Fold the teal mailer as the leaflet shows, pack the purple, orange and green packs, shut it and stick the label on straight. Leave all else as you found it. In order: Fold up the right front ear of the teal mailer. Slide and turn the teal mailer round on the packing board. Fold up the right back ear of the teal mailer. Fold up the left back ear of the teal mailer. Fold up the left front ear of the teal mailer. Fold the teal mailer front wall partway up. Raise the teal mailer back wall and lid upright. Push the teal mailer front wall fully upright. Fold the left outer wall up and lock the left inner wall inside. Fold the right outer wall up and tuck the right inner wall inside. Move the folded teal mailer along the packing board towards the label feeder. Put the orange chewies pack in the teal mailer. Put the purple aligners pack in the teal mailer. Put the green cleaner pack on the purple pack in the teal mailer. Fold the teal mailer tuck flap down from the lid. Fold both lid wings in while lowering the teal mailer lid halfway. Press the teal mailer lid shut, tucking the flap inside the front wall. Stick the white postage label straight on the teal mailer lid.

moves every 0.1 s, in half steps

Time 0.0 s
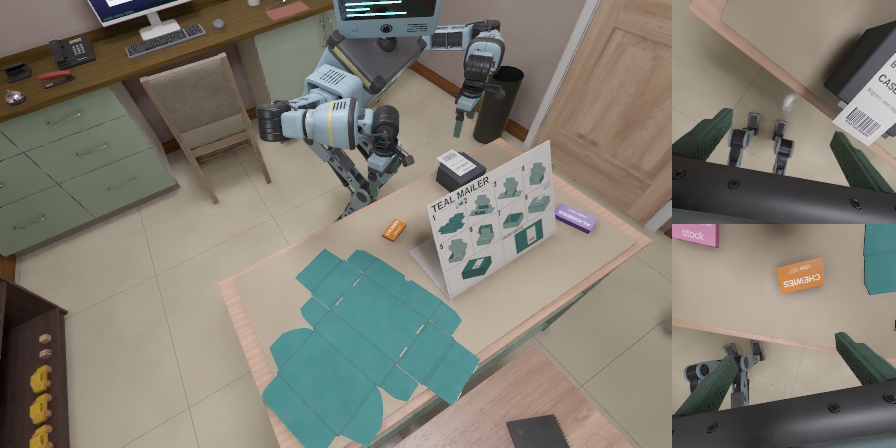C552 R520694432499600500441500419110e445641449 L597698500500600499441500420110e624656572

hold
R500496500 L500496500
R500486500e499486502 L500486500e499508496
R500474500e499472504 L500474500e498508494
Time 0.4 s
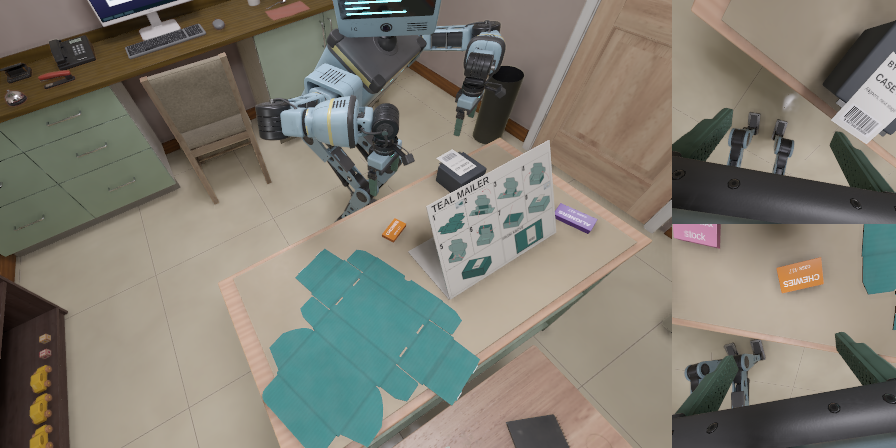C552 R520691432500600500441500419110e445640449 L597696500500600499440499420110e624656572

R500464500e499462504 L500466500e495498495
R500456500e500456506 L500456500499500498500e493488496
R500456500e500456506 L500456500e493482496
R501462502499500498500e499460504 L500462500e493480498
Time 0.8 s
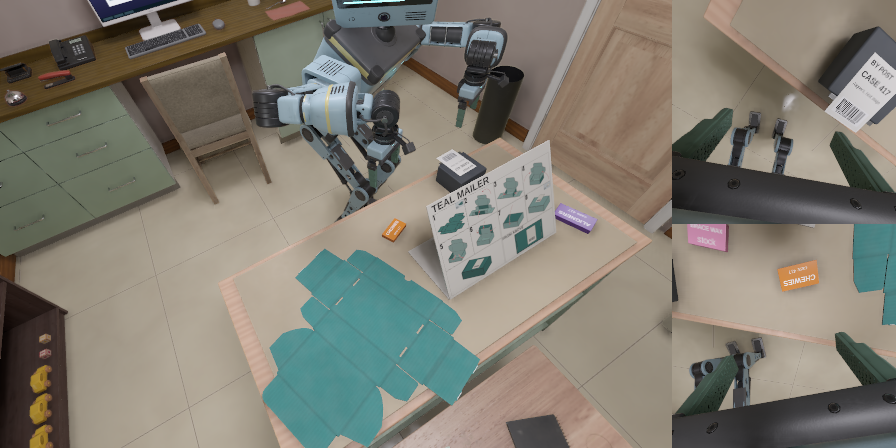C552 R520682432500600500441500419110e446631450 L597687500501600499440500420110e623654571

R500464500e499458504 L500462500e494476500
R500462500e501456504 L500462500e494474500
R500460500e503456503 L500460500e494474500
R500462500e501458504 L500462500e494474500
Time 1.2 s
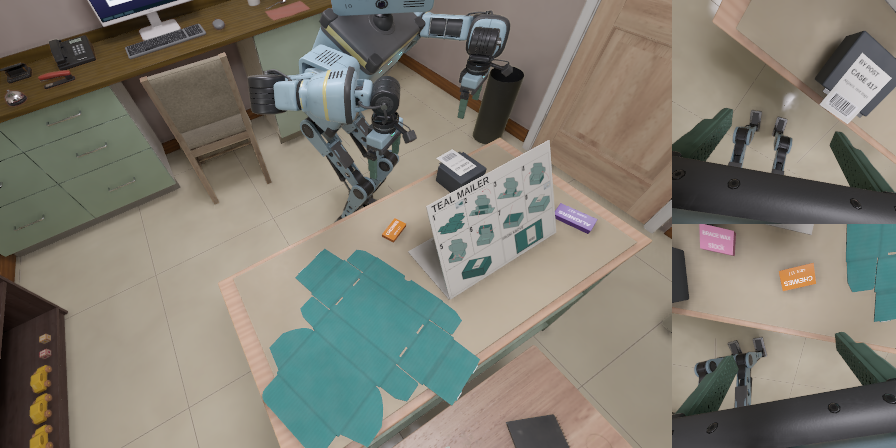C552 R520673432500600500441500419110e445621451 L597678500501600499440500420110e621648570

R500464500e501460502 L500464500e494474500
R500458500e501456504 L500458500e494470500
R500458500e501456504 L500458500e494470500
R500460500e501456504 L500460500e492472500
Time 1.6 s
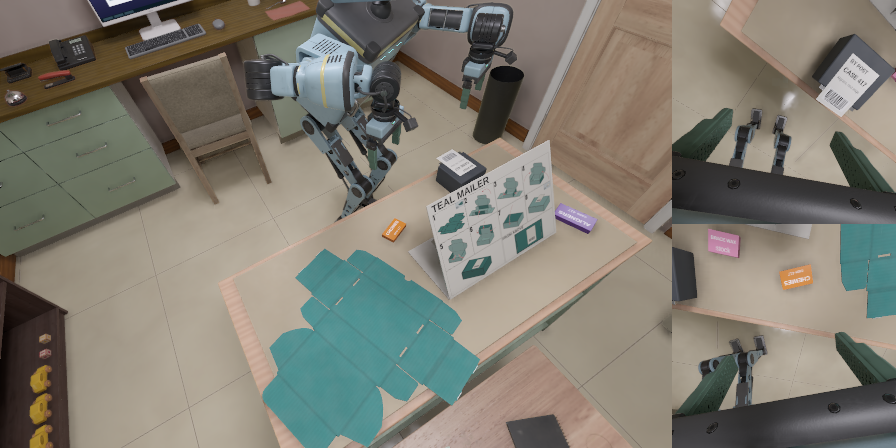C552 R520664432500600500441500419110e445612452 L597669500501600499440500420110e620642570

R500460500e501454504 L500460500e492470500
R500460500e501454504 L500462500e492468500
R500460500e501454504 L500460500e492468500
R500462500e501454504 L500462500e490470501
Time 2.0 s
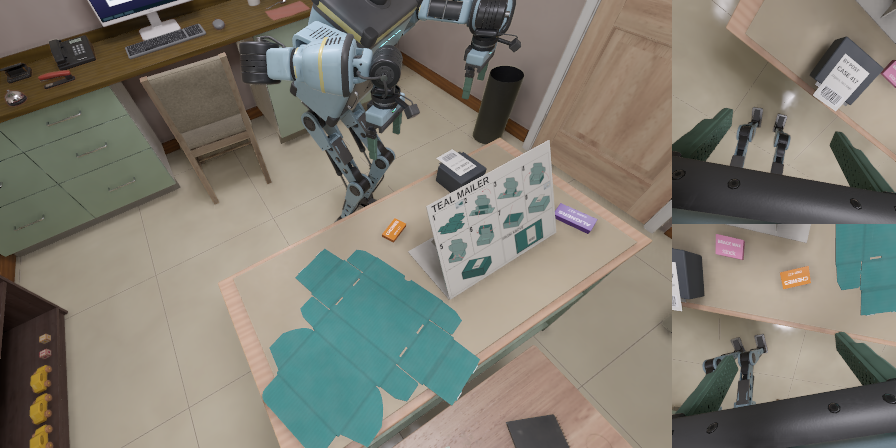C552 R520655432500600500441500419110e446601453 L597660500501600499440500420110e617635570

R500460500e501452504 L500462500e488470501
R500462500e503450503 L500462500e486472502
R500470500e503450503 L500472500e486476502
R502484499501500502500e504462501 L500486500e488488501
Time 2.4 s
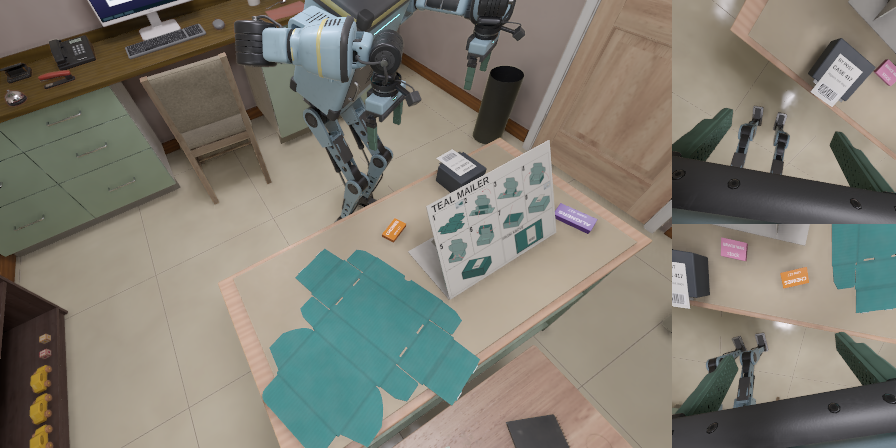C552 R520648432500600500441500419110e446591454 L597653500501600499440500420110e615629570

R502498499e506482498 L502498499501500502500e491506498
L502504499e495514495
Le499504498
hold
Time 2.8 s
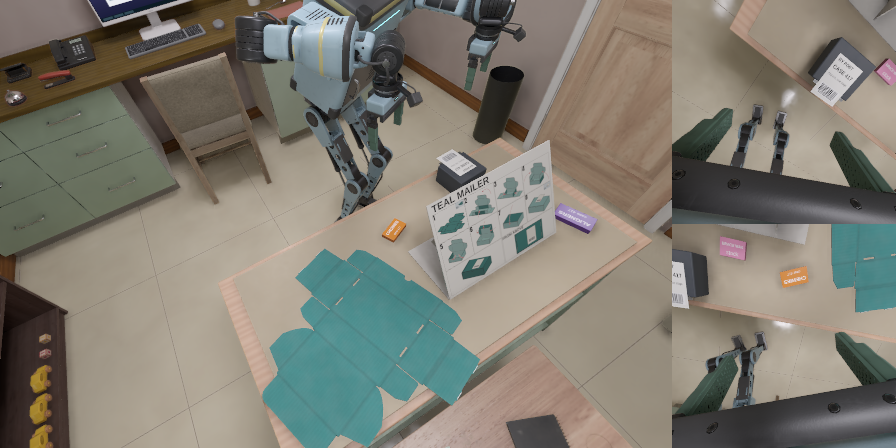C552 R520648432499600500441500419110e447588453 L597653500500600499440499420110e613630570

hold
hold
hold
B500498499
B500495498
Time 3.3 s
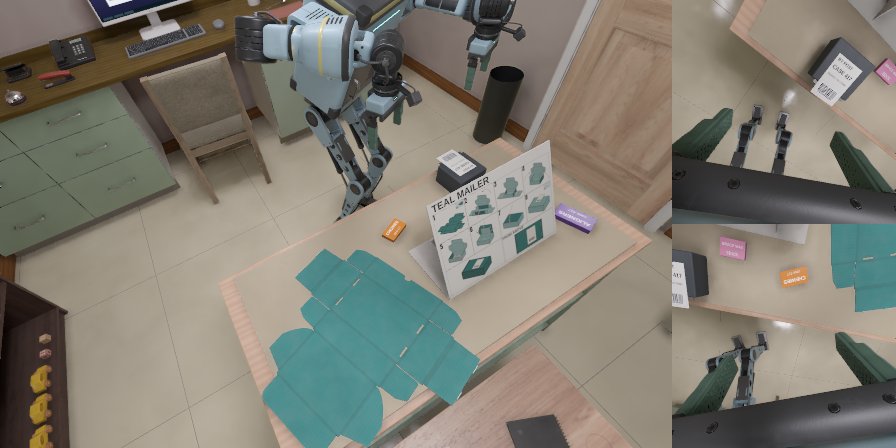C552 R520648432499600500441500419110e447588453 L597653500500600499440499420110e613630569

B501492498
B501491497
B501489496
B501487495
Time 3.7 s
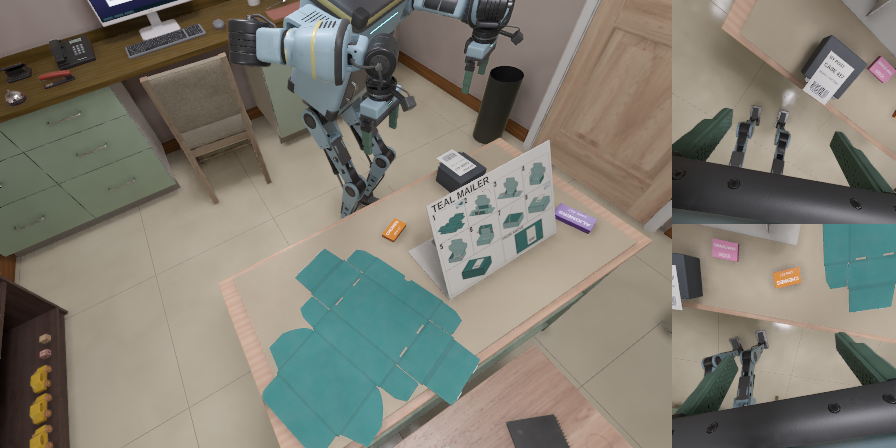C552 R516648428499600500440500420110e443588450 L593653495500600499439499421110e611630565

B501485495
B501483494
B501481494
B502480493
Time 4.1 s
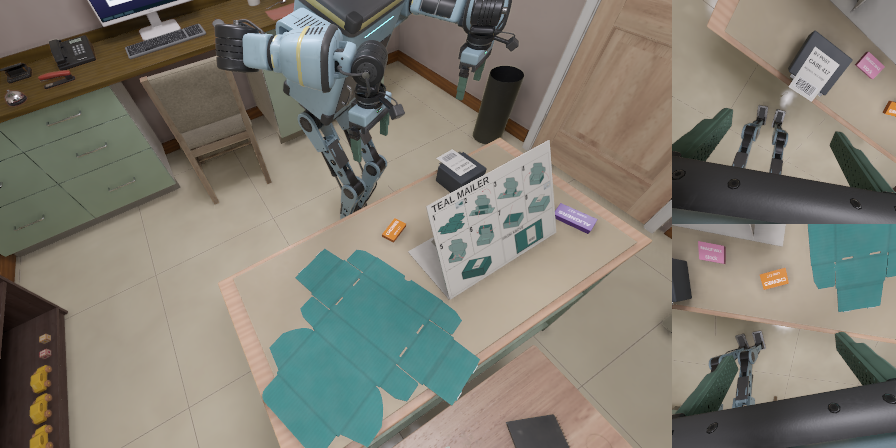C552 R509648421499600500439500421110e437588445 L587653486500600499438499422110e607630557

B502478492
B502476491
B502474491
B502473491
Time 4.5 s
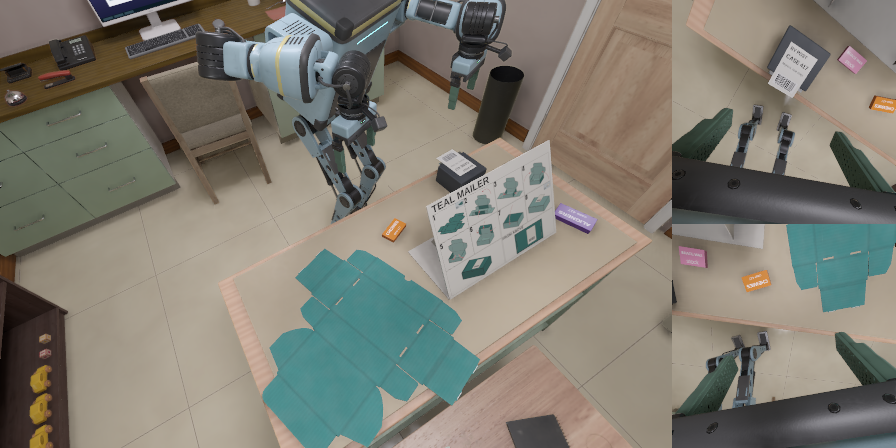C552 R499648412499600500437500422110e428588438 L579653475500600499436499423110e601630545

B502471490
B502470490
B502468489
B502467489
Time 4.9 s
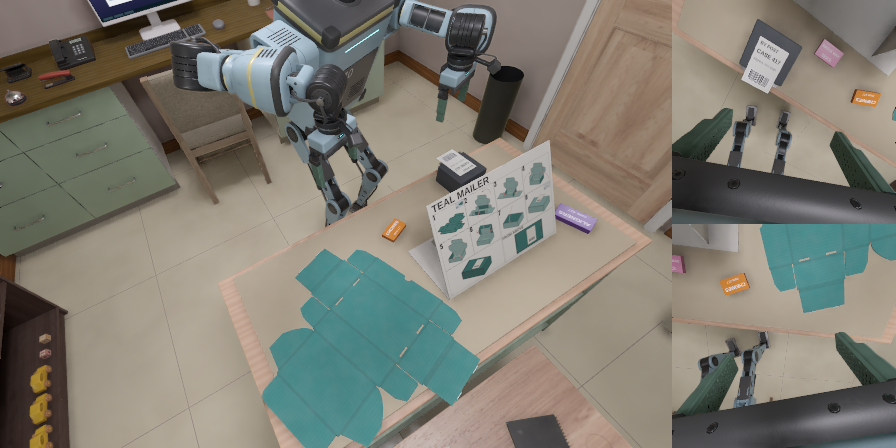C552 R486648400499600500434500425110e416588429 L568653461500600499433499426110e592630531

B502466488
B502465488
B502464487
B503463487
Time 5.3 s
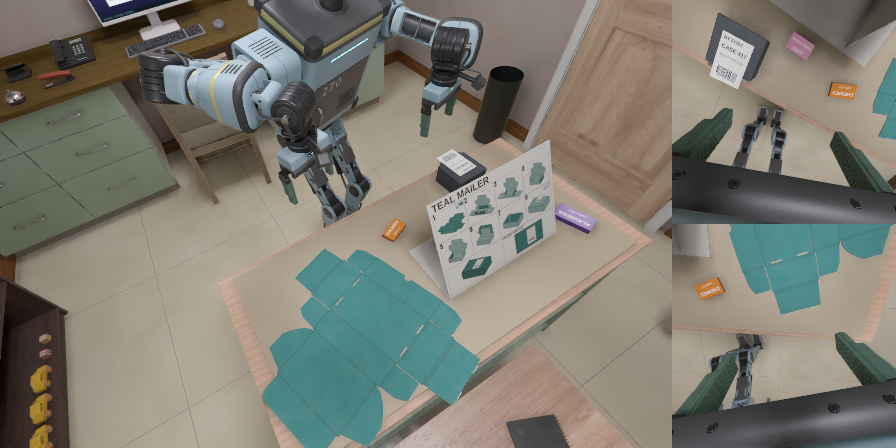C552 R471648388499600500431500427110e402588420 L555653445500600499430499428110e582630515

B503462487
B503462487
B502461487
B502461486
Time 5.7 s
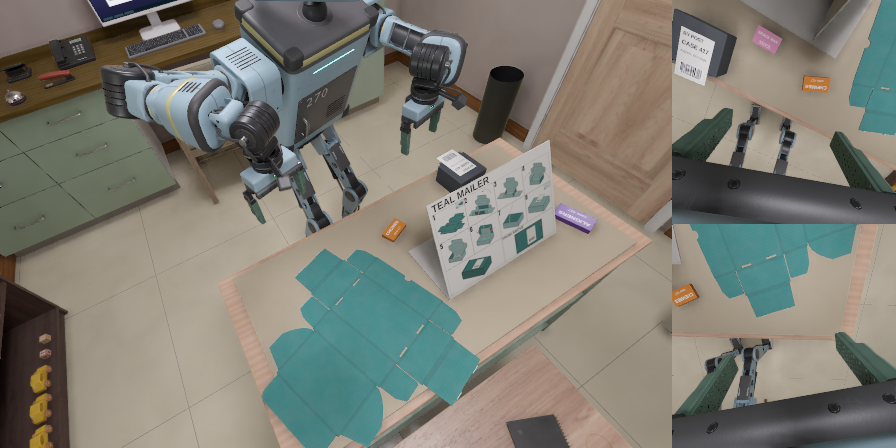C552 R454648375499600500429500430110e387588409 L540653429500600499428499431110e570630497

B503460486
B503460486
B503460486
B502460486
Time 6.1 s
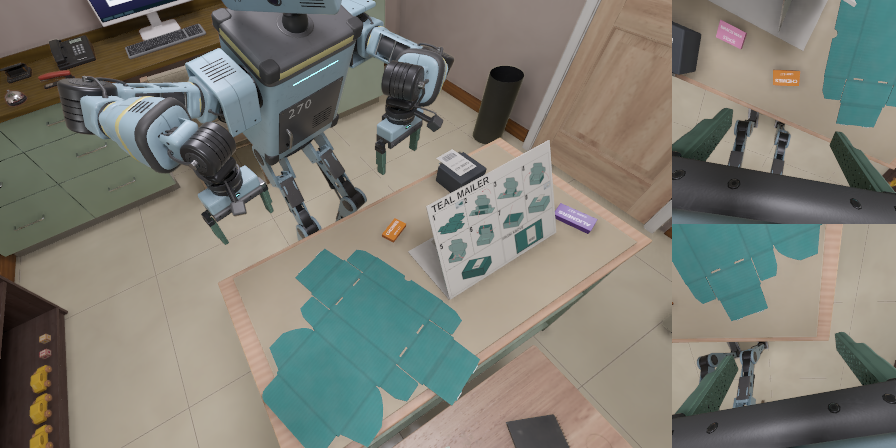C552 R435648362500600500426500433110e370588400 L524653412500600499425499434110e557630479

B502460486
B503460486
B503461487
B503461487
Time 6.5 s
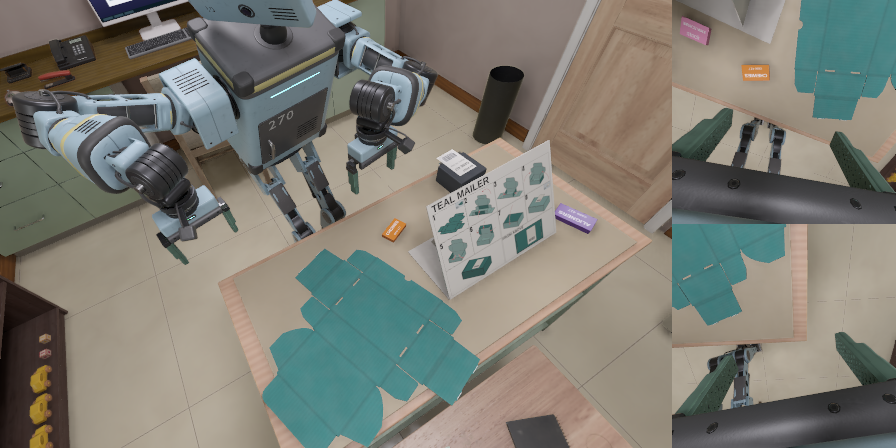C552 R416648350500600500423500436110e353588391 L507653397500600499422499437110e543630462

B502462487
B502462487
B502463487
B503464487
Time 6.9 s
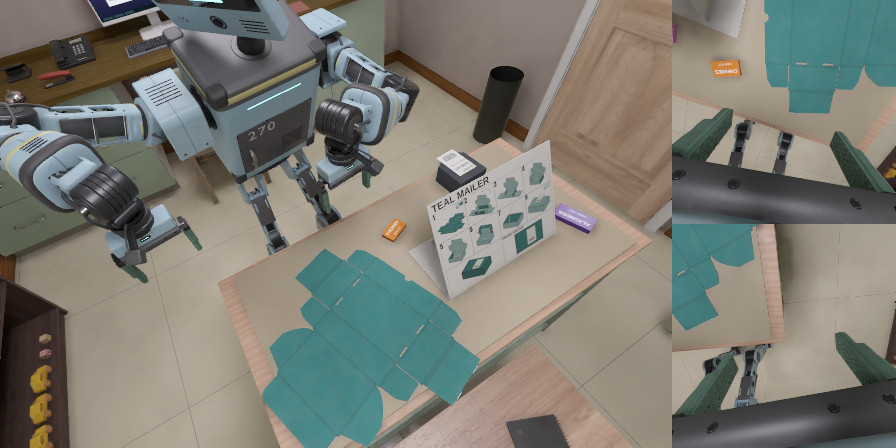C552 R400648341500600500421500439110e336588383 L493653385500600499420499440110e529630447

B503465487
B503465488
B502467489
B502468489
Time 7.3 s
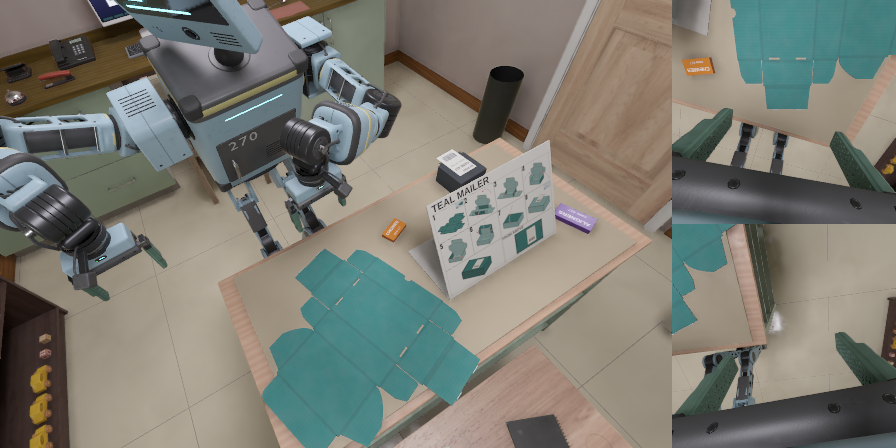C552 R381648331500600500418500442110e320588376 L475653370500600499417499444110e515630433

B502470489
B502471490
B502472491
B502474491
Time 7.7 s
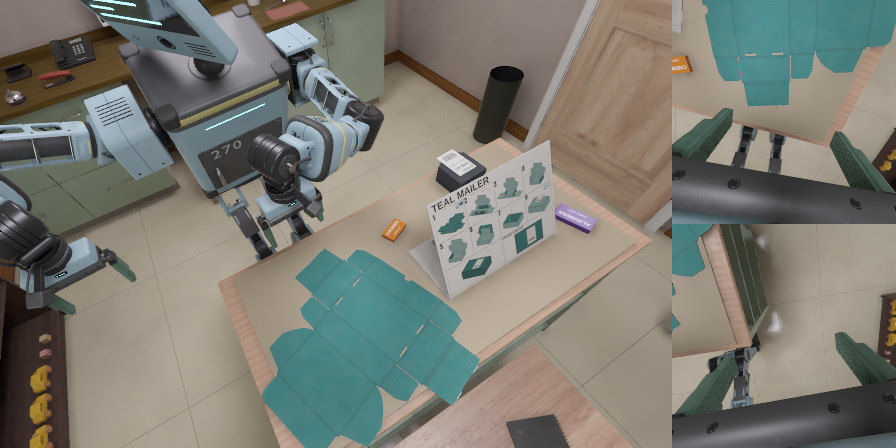C552 R367648324500600500417500445110e307588371 L462653361500600499416499446110e504630421

B502476491
B501477492
B501479493
B501481493
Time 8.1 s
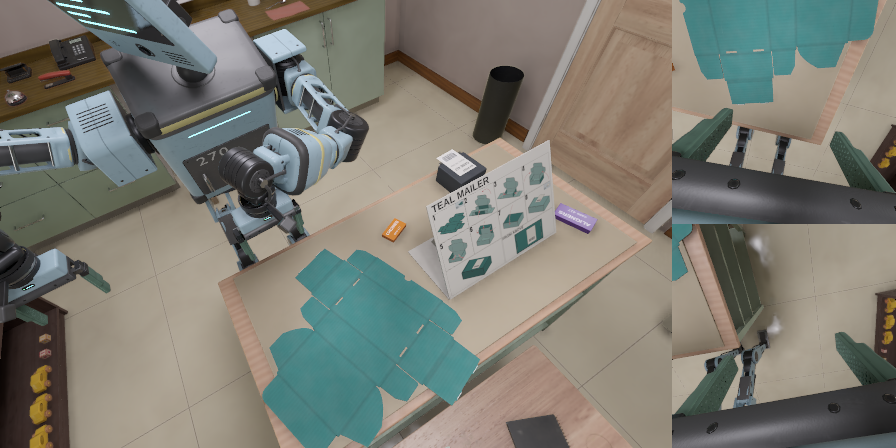C552 R355648320500600500415500447110e296588367 L452653354500600499414499448110e494630413

B502482494
B502484495
B501487496
B500489496
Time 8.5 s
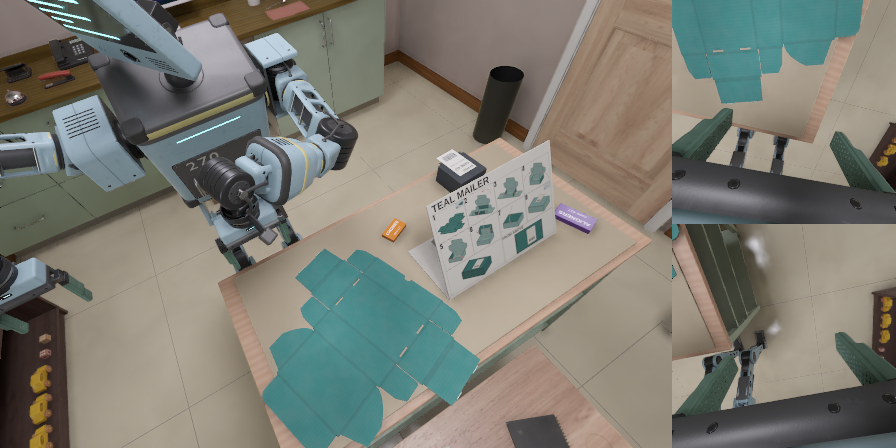C552 R348648316500600500414500448110e289588365 L445653348500600499414499450110e488630407

B500491496
B501493497
B501495498
B500497499
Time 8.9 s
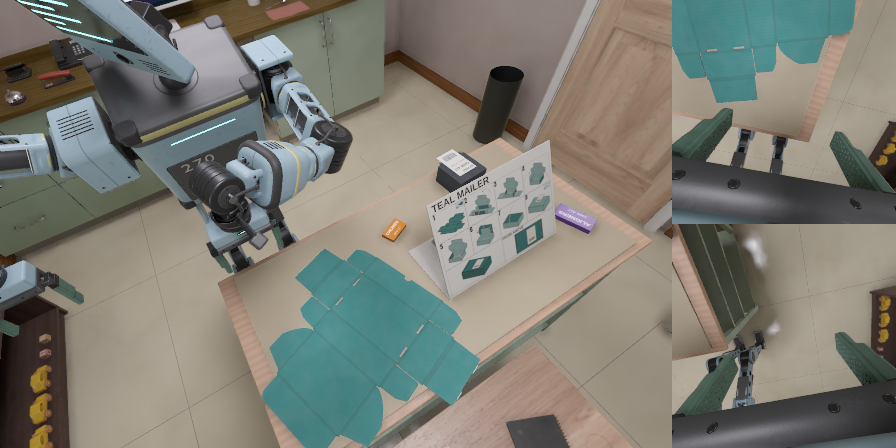C552 R344648315500600500414500449110e286588364 L441653346500600499413499450110e485630404

hold
hold
hold
hold
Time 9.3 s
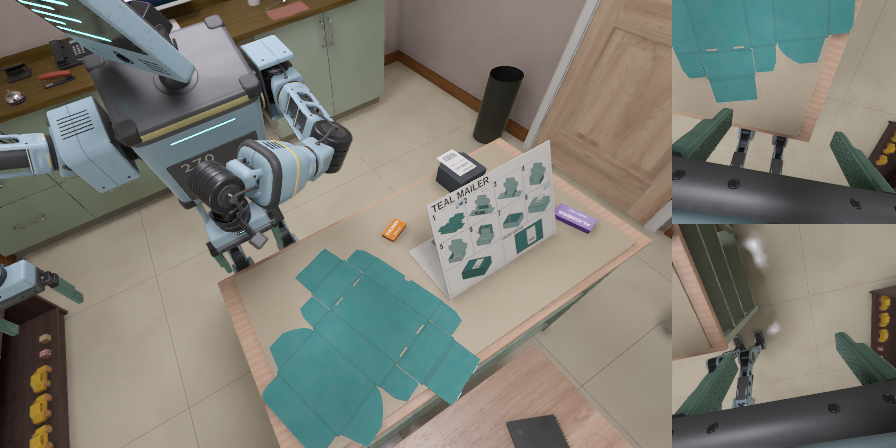C552 R344648315500600500414500449110e285588364 L441653347500600499413499450110e484630404

hold
hold
hold
L520518520500516500488e534500518
L539538537500532500476e565500537
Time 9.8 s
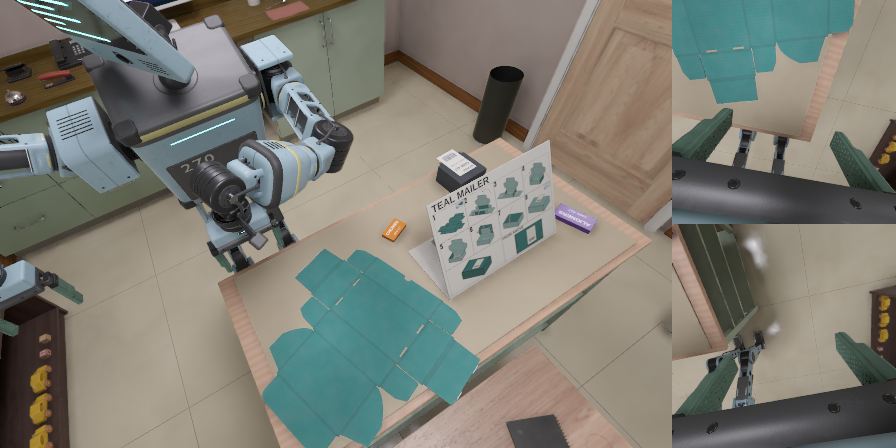C552 R344648315500600500414500449110e285588364 L443654348500600499411500455110e487630406

L549546545500536500500e574496545
L547544546500536500463e568490546
L545542544500536500500e563486550
L545544544502536501460e554498548
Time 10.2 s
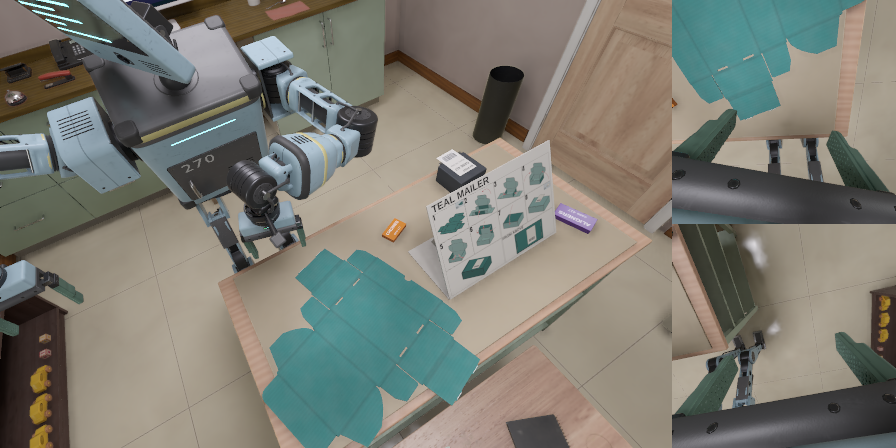C552 R344648315500600500414500449110e285589364 L452663357500600499403500477102e502628416

L545544544502536501466e548514548
L547544544500536500468
L547544544500536500500
L545544544502536499485
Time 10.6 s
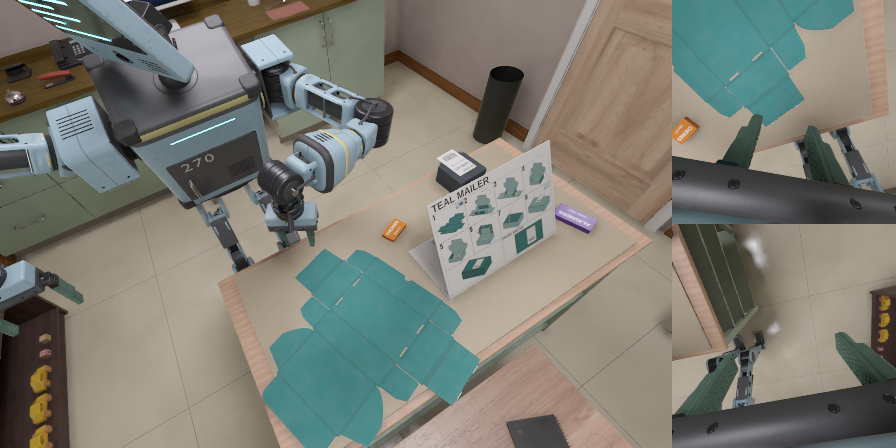C552 R344648315500600500414500449110e285588364 L463674368499600499400499508049e512633427

L545544544502536499500
L545544544500536500488
L547544544500536500500
L547544544500536500488
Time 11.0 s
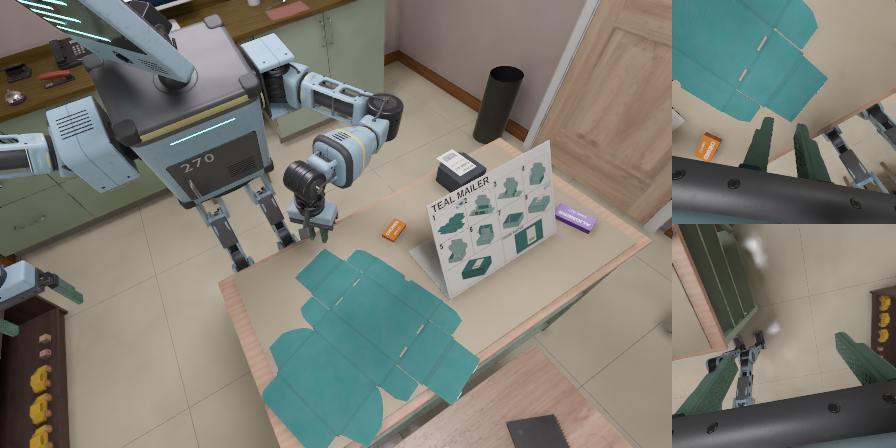C552 R344648315500600500414500449110e285588364 L473684377500600500407500535025e520638439

L547544544502536499500
L545544544502536499488
L545544544500538500500
L544540540500534500500e518502555
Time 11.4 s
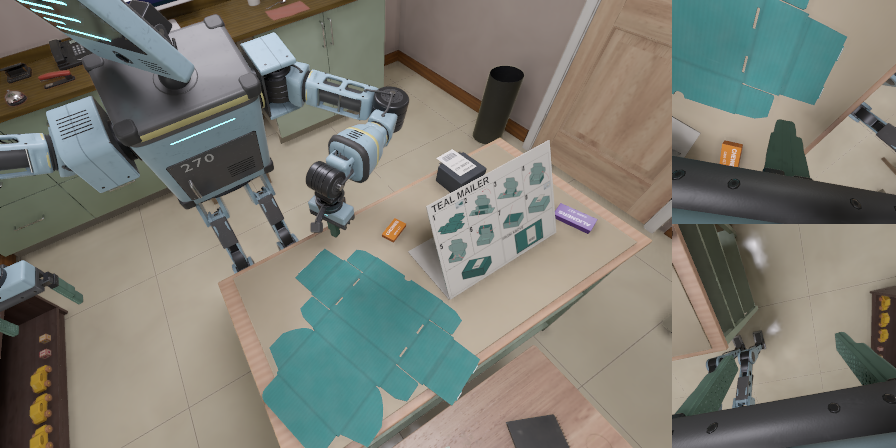C552 R344648315500600500414500449110e285588364 L483694387500600500420500560000e525641453

L525524526500520500500
hold
L499500498
hold
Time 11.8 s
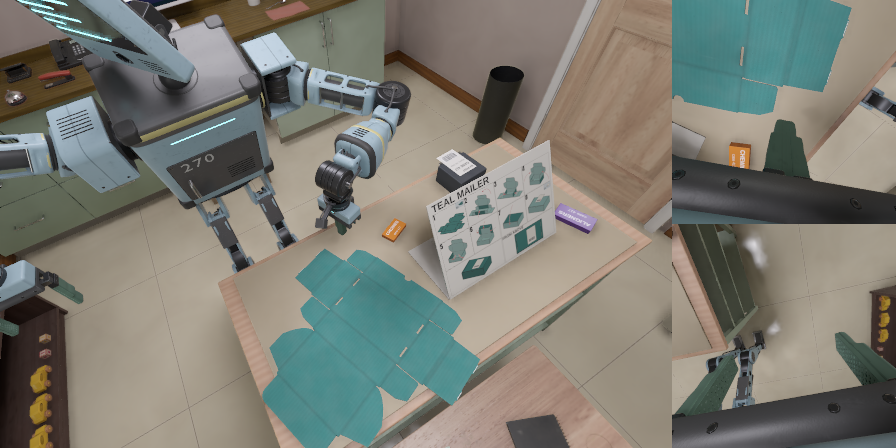C552 R344648315500600500414500449110e285588364 L487697390500600500426500567000e527641457

hold
R500500500
R498502499499500498500
R495504497501500496500
R493506498500500494500
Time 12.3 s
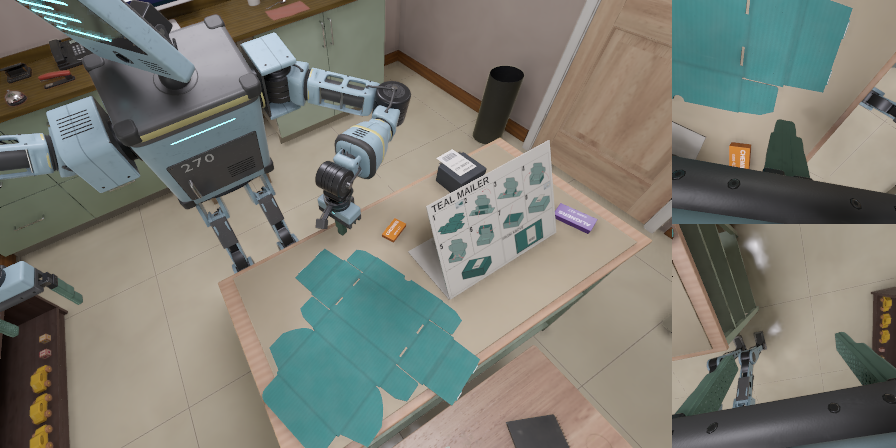C552 R344648315501600500414501449110e284589364 L487697390500600500426500567000e527641457

R491508496499500490500
R490512494499500488500
R488514495499500488500e477528508
R490516492500500485500e474532511
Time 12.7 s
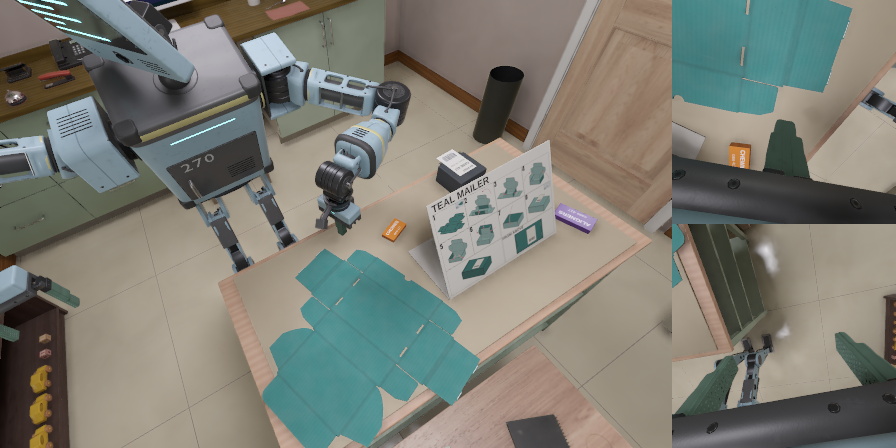C552 R342651314510600500414508449110e279595365 L487697390500600500426500567000e527641457

R492520494499498482500e473542509
R496524493499498480500e471552508
R500526494498496478500e473558507
R506530492498496476500e475564507 L500500500
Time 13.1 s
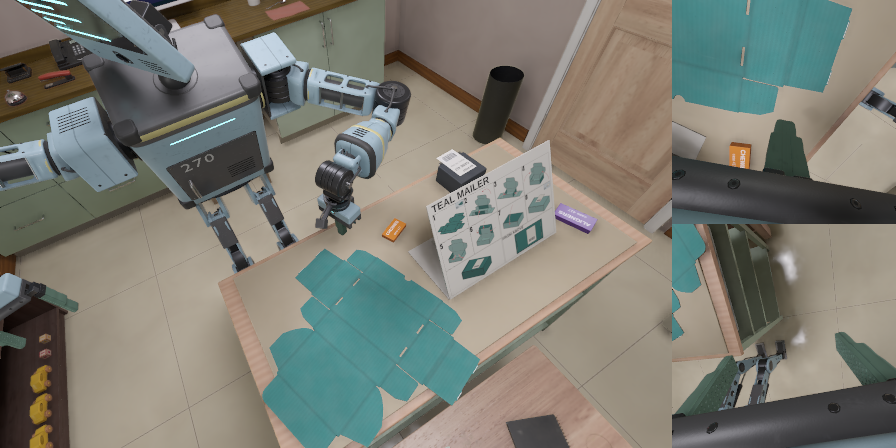C552 R341655312523597500417519448110e273606367 L487697390500600500426500567000e527641457

R513534495500494475500e482572501
R523534494497492474500e484576502
R533538493497490472500e489580499
R545534497496488470500e501586496
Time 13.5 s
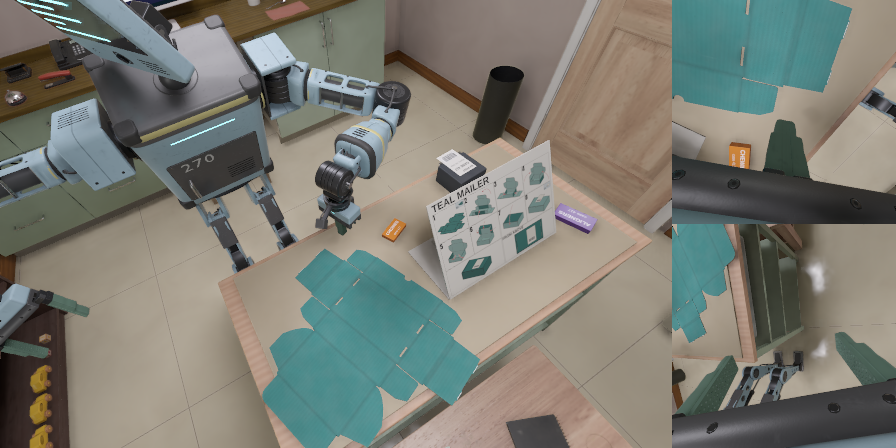C552 R345662311542591500425534443110e270623367 L487697390500600500426500567000e527641457

R555534498496488470500e506592492
R570530498496486468500e519592485
R582530499496484468500e530590480
R590532497496486470500e543588474
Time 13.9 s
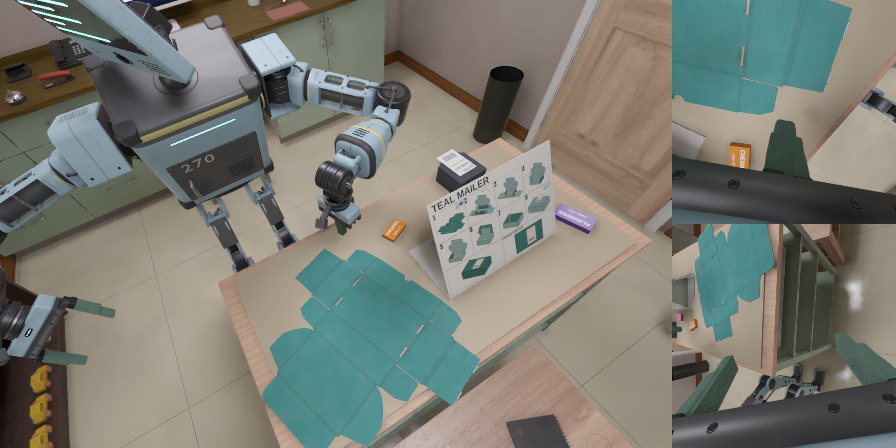C552 R361670311564577505445550434110e274643364 L487697390500600500426500567000e527641457

R599538493499490473500e553582472
R608548493503494479500e564576467
R616556494506496484500e575568464
R624558499510498489500e583558462
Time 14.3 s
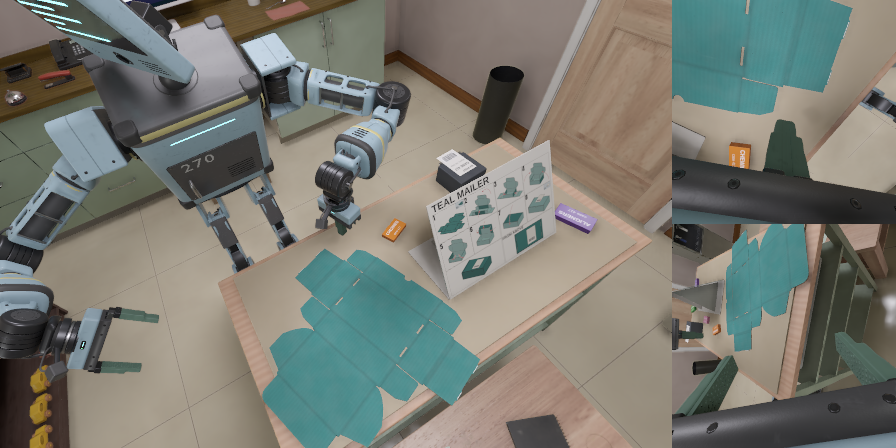C552 R385681310575565510458560432110e289660356 L487697390500600500426500567000e527641457

R632552505507496494500e591544460
R636548516503492497500e595534461
R641538525499490498500e600522462
R640532536496488501500e602510465
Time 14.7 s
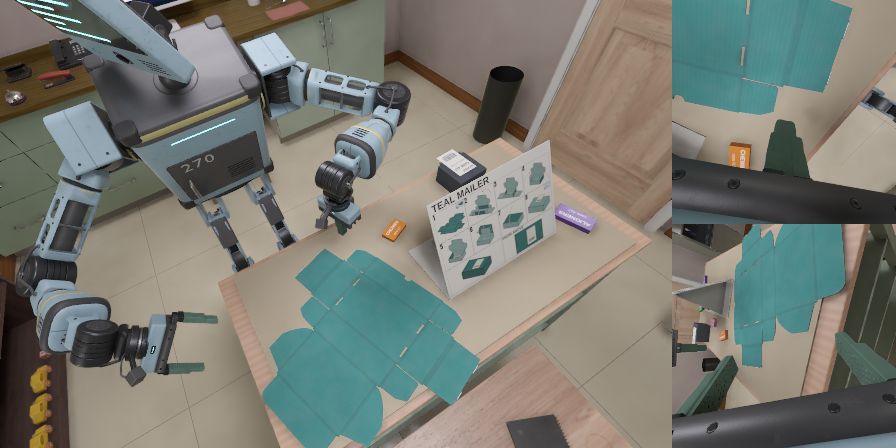C552 R415691314577562517465563431110e310668348 L487697390500600500426500567000e527641457

R637526543493486504500e605500466
R632520546491484504500e604490471
R625516552487484505500e603482475
R617508552481484507500e600474480
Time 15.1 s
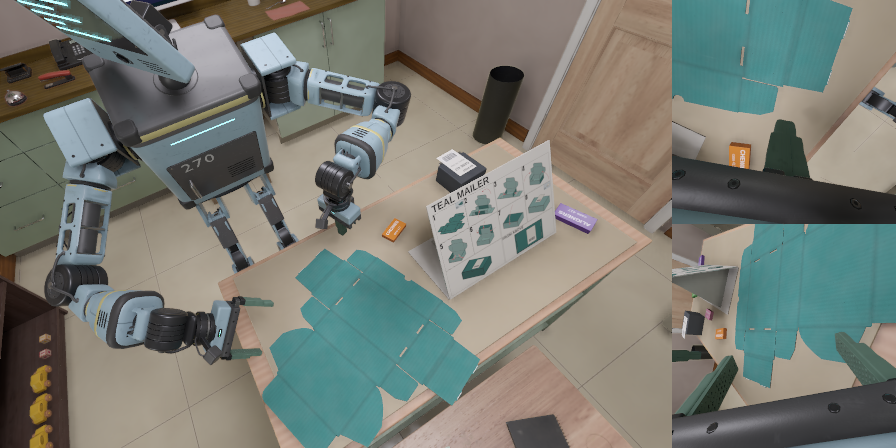C552 R445695324572566522472556422110e334666341 L487697390500600500426500567000e527641457

R606508551479484507500e595470485
R596506549477484508500e591464491
R584504546475484507500e583460495
R577502542475486507500e578458498
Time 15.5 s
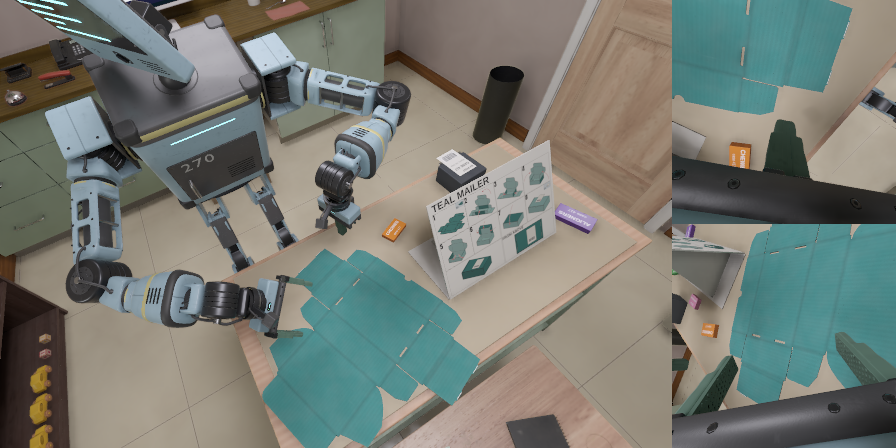C552 R466697335566573518480540411110e354658339 L487697390500600500426500567000e527641457

R567502536475486507500e573460502
R558498530472488505500e564460506
R550496524474488505500e556460510
R543496522476490504500e552462509
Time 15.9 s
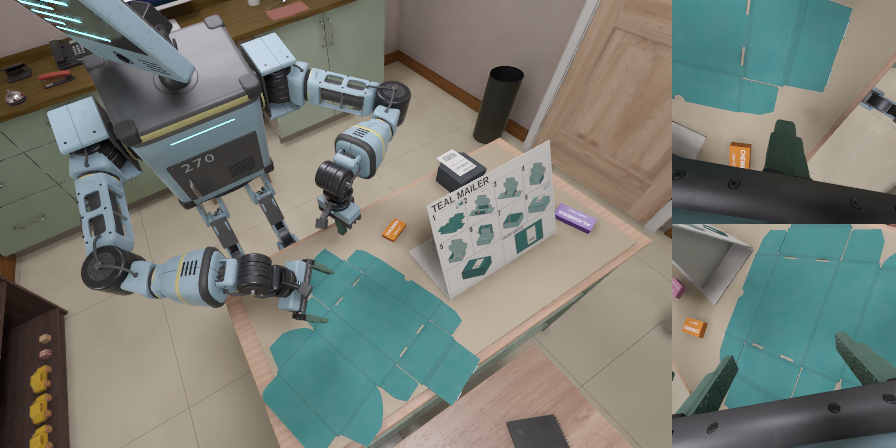C552 R479697342561579509488521403110e369650341 L487697390500600500426500567000e527641457

R538498517478492504500e544468509
R530496513482492503500e538472511
R525494510484494502500e530476511
R520496507486494502500e525480508
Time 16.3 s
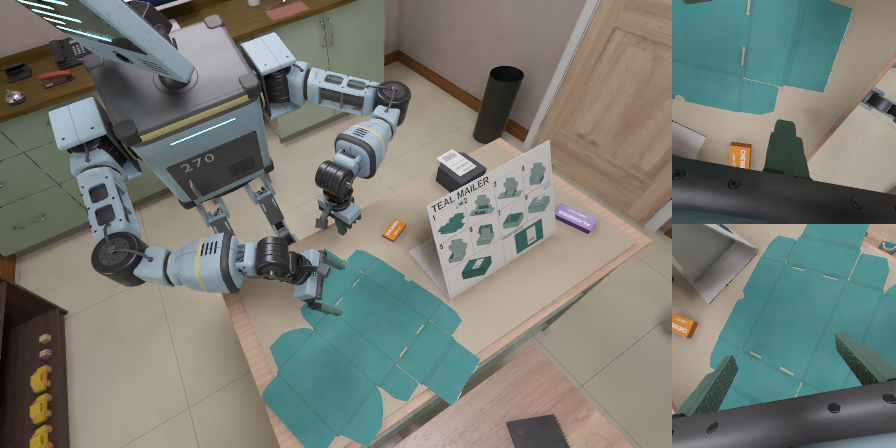C552 R486696345559581501494506400110e377643343 L487697390500600500426500567000e527641457

R514498505490496501500e518486506
R509496502494498500500
R504500501496498501500
hold
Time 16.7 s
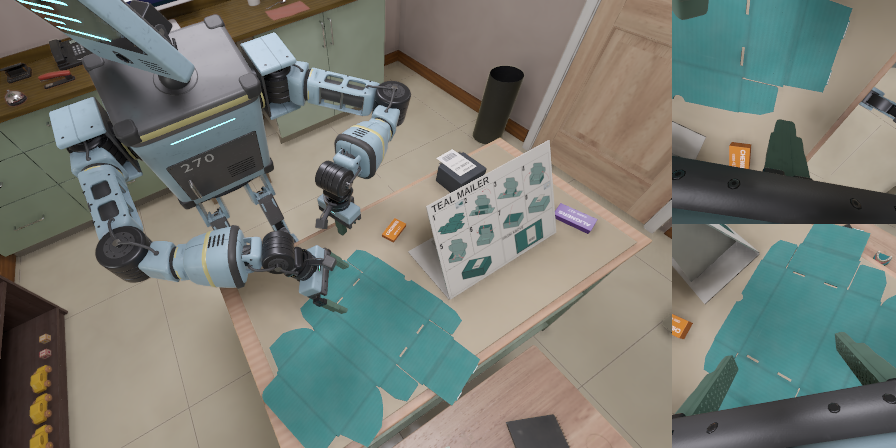C552 R488696346559581498496500400110e380641344 L487697390500600500426500567000e527641457

hold
R500498500
hold
hold
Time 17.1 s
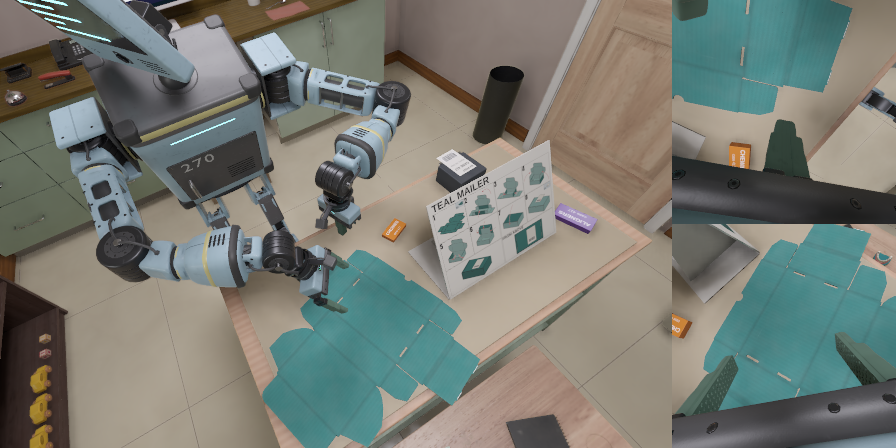C552 R488695346559581498497500400110e380641344 L487697390500600500426500567000e527641457

R503542505501500496487 L501538504
R508582508500500494475 L501576510
R511602512500500494500e509558520 L502592514
R513592509500500492490e510552522 L503586512
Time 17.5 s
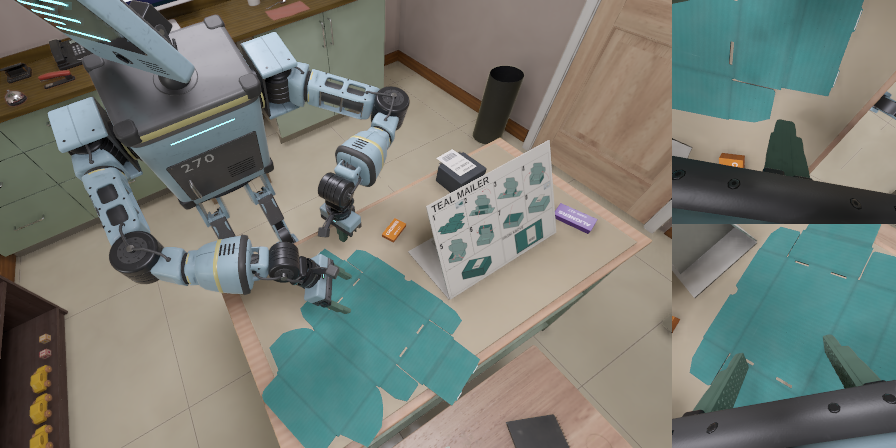C552 R490709347562579498497500400085e381650347 L487710392500600500426500567000e526647459

R506584509500500494500e508548525 L501578510
R503570505499500496500e508540523 L500566506499500498500
R503558503 L501558502
R501550502 L501548502
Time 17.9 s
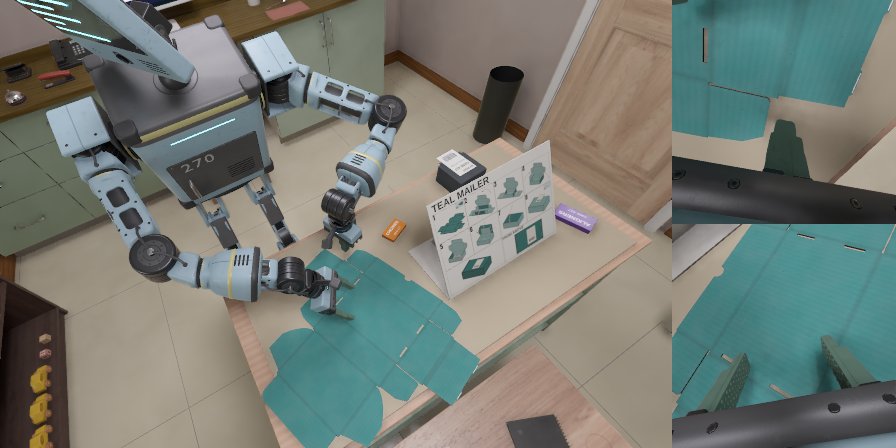C552 R491726349564577498497500400081e383659352 L487726393500600500426500567000e524654459

R499526498 L500526500
hold
hold
L502500499
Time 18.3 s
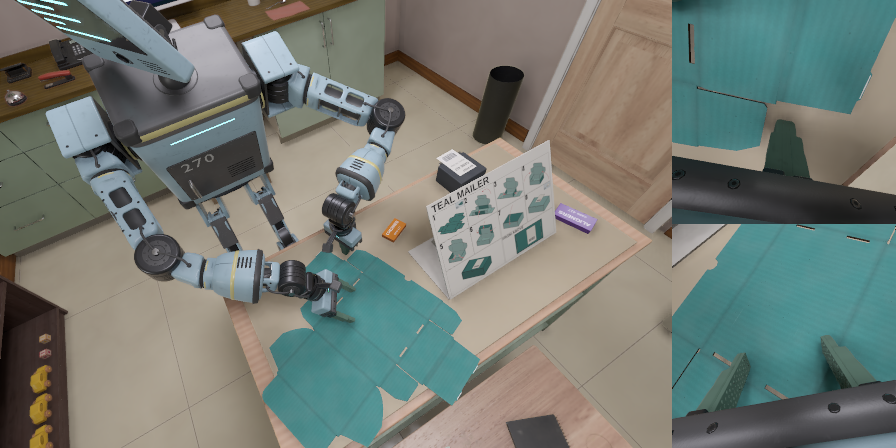C552 R491728348565576498497500400080e383661353 L487729393501600500426500567000e523655459

hold
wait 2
L501500498
hold
hold
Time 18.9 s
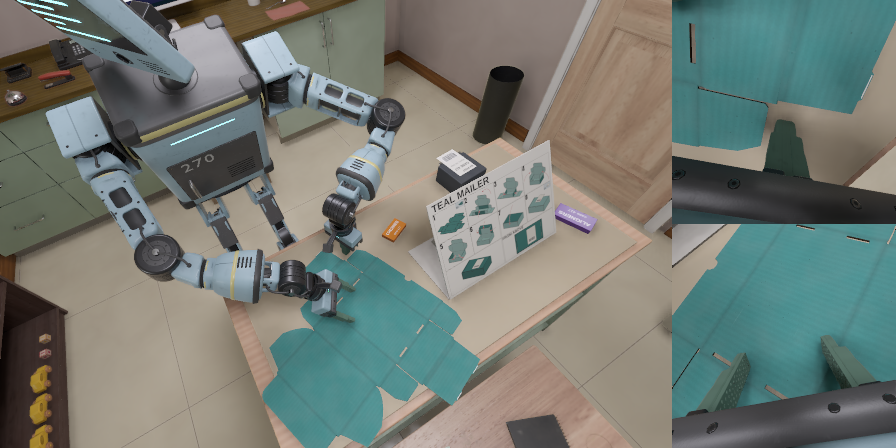C552 R491728348565576498497499400080e383661353 L487729393501600500426501567000e523655459

hold
R498510501
R498516501
R499520502 L502500499
R499526502
